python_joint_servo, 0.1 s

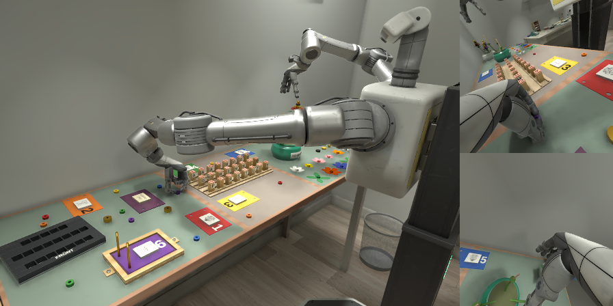R joints 85 77 -59 107 -109 95 -105, 602 -305 318, 1 0 -100, 87 -49 0, 104, tips 9 -10 133, 25 112 135, 7 113 135, -11 113 131. L joints 67 51 -73 60 126 -87 -85, 637 329 9, -23 6 -97, 27 96 0, 2, tips 17 -37 123, 19 -63 125, 7 -47 80, -11 -43 71. Torso joints 676. Base. Camera -181 966 569, 62 -69 -36, -73 -68 5
right.servo_j([1.490, 1.349, -1.028, 1.868, -1.906, 1.656, -1.836])
right.gripper.move(0.104)
right.move_thumb(0.009, -0.010, 0.133)
right.move_index(0.025, 0.112, 0.135)
right.move_middle(0.007, 0.113, 0.135)
right.move_ring(-0.011, 0.113, 0.131)
left.servo_j([1.174, 0.896, -1.267, 1.045, 2.197, -1.526, -1.482])
left.gripper.move(0.002)
left.move_thumb(0.017, -0.037, 0.123)
left.move_index(0.019, -0.063, 0.125)
left.move_middle(0.007, -0.047, 0.080)
left.move_ring(-0.011, -0.043, 0.071)
torso.move(0.676)
base.move(0.000, 0.000, 0.000)

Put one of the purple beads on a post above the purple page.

left.servo_j([1.175, 0.895, -1.267, 1.044, 2.197, -1.527, -1.481])
left.gripper.move(0.000)
left.move_thumb(0.017, -0.041, 0.121)
left.move_index(0.019, -0.061, 0.122)
left.move_middle(0.007, -0.047, 0.077)
left.move_ring(-0.011, -0.043, 0.068)
